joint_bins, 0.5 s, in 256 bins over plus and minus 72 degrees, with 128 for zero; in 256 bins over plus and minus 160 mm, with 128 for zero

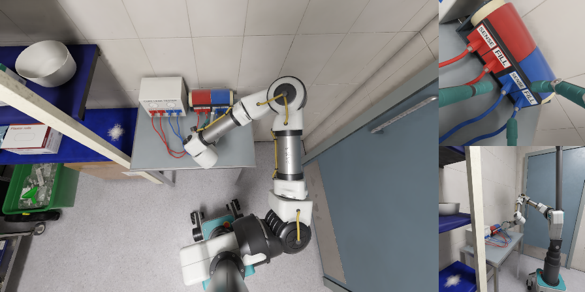R joints 127 17 -125 124 -130 91 13, 609 -126 114, 81 -32 -49, -10 -90 43, 58, tips 0 -36 200, 30 18 200, -30 18 200. Torso joints 248. Base. Camera 148 -21 945, 34 -10 -93, -28 -96 0

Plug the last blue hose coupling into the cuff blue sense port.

129 123 137 122 143 134 127 87 128 128 128 128 128 128 128 128 128 128 128 128 128
